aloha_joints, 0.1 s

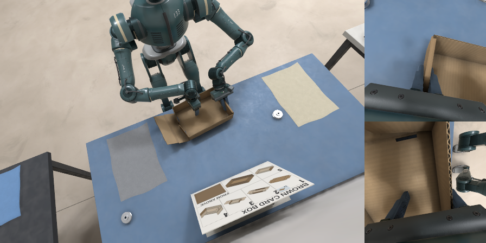R joints 66 18 -82 92 -112 92 156, 433 -23 795, 0 0 -100, -99 -11 0, 75. L joints 48 35 -65 108 24 -83 -114, 523 142 813, 59 4 -80, 6 -100 -1, 9. Torso joints 344. Base. Camera 945 -194 1776, -43 7 -90, 40 91 -11
[0.838, 0.613, -1.135, 1.889, 0.421, -1.456, -1.987, 0.08, 1.159, 0.306, -1.424, 1.606, -1.958, 1.600, 2.729, 0.68, 0.344, 0.000, 0.000, 0.000]

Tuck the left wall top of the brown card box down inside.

[0.793, 0.619, -1.179, 1.890, 0.290, -1.401, -1.936, 0.07, 1.148, 0.295, -1.429, 1.568, -1.938, 1.598, 2.702, 0.68, 0.342, 0.000, 0.000, 0.000]
